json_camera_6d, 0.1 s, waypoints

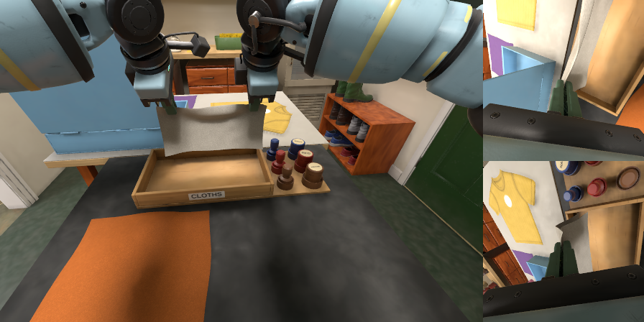R 28 -128 461, -5 39 92, 8 92 -38, 2. L -155 -118 447, -5 39 92, 8 92 -38, 2. Base. Camera 1177, 0 -81 -59
{"right": {"position": [0.028, -0.128, 0.461], "rotation": [0.995, -0.057, 0.078, 0.083, 0.920, -0.384], "gripper": 0.002}, "left": {"position": [-0.155, -0.118, 0.447], "rotation": [0.995, -0.058, 0.077, 0.083, 0.920, -0.384], "gripper": 0.002}, "base": [0.000, 0.000, 0.000]}

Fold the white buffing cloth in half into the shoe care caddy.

{"right": {"position": [0.000, -0.136, 0.499], "rotation": [0.995, -0.057, 0.079, 0.083, 0.922, -0.379], "gripper": 0.004}, "left": {"position": [-0.183, -0.125, 0.481], "rotation": [0.995, -0.059, 0.077, 0.084, 0.922, -0.379], "gripper": 0.004}, "base": [0.000, 0.000, 0.000]}
